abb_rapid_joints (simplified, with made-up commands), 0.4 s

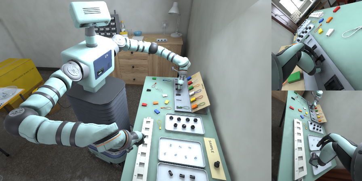R joints 53 90 -44 96 139 -69 -30, 503 -361 162, 1 0 -100, 50 87 1, 15, tips 14 20 91, 14 59 91, 5 36 62. L joints 59 57 -54 69 133 -76 -45, 561 266 16, -6 -2 -100, -24 97 -1, 5, tips 15 -25 91, 15 -49 92, 6 -36 57. Torso joints 204. Base. Camera 659 -618 688, -37 69 -62, 90 42 -6
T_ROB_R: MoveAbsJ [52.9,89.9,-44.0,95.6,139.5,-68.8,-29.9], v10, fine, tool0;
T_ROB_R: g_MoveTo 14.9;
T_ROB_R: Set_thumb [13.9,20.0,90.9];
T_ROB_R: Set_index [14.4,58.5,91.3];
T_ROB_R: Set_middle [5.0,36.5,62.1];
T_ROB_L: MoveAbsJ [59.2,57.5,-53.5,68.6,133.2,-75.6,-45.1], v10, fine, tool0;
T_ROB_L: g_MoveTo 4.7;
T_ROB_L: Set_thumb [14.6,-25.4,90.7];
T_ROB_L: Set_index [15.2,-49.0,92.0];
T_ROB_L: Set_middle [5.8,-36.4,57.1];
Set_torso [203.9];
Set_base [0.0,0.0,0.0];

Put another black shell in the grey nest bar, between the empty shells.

T_ROB_R: g_MoveTo 15.1;
T_ROB_R: Set_thumb [13.9,19.4,90.9];
T_ROB_R: Set_middle [5.0,36.5,62.2];
T_ROB_L: g_MoveTo 8.8;
T_ROB_L: Set_thumb [14.6,-22.2,90.8];
T_ROB_L: Set_index [15.2,-52.0,92.2];
T_ROB_L: Set_middle [5.8,-36.4,58.1];
Set_base [0.1,0.2,0.0];
